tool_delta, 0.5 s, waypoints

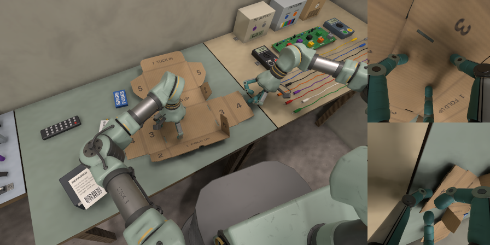R 290 738 564, -44 88 -17, -83 -47 -31, 10, tips 0 0 146, 17 10 109, -16 10 108. L -35 746 441, 1 100 0, -100 1 8, 89, tips 0 53 147, 45 -26 146, -45 -26 146. Base. Camera 763, 1 85 52, 100 -1 0

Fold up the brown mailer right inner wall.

R500526527500500500501t500501499i500500500m500500500 L500500510499500500501t500500500i495497501m497496501 B500500500
